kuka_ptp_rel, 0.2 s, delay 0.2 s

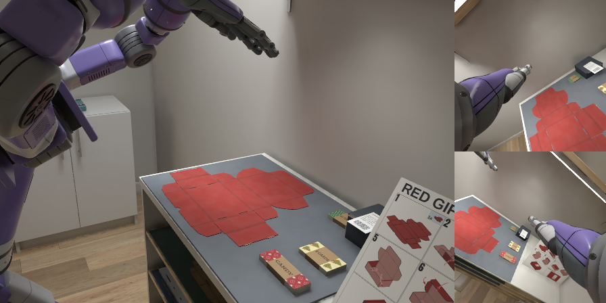R joints 52 117 24 109 118 -89 28, 345 -338 1294, 0 0 -100, 100 0 0, 29, tips 56 103 75, 27 142 100, 4 154 102, -18 144 98. L joints 132 5 -52 76 56 -115 55, 547 -25 1256, 0 0 -100, -100 0 0, 30, tips 55 -104 74, 26 -144 96, 5 -153 102, -18 -145 98. Torso joints 407. Base. Camera 40 -938 1411, 45 81 -37, 88 -48 2

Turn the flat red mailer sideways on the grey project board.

R: PTP_REL {A1 -0.30, A2 -4.16, A3 -1.90, A4 -0.16, A5 -3.56, A6 2.45, A7 -2.15}
R: GRIP(28.8)
R: SET_middle({middle_x 0.0, middle_y 0.7, middle_z -1.2})
L: GRIP(29.8)
